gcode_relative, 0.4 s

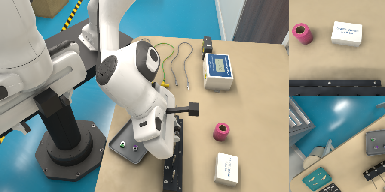R 599 -203 345, 0 0 -100, 0 100 0, 80. L 753 47 149, 50 36 -79, 59 -81 0, 17. Camera 938 -289 725, -45 49 -75, 74 67 0

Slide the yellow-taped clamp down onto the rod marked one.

T1 G91 G1 X0.0 Y-0.8 Z0.1
T2 G91 G1 X-49.3 Y67.4 Z-0.2 A0.0 B0.0 C0.0 S0.3
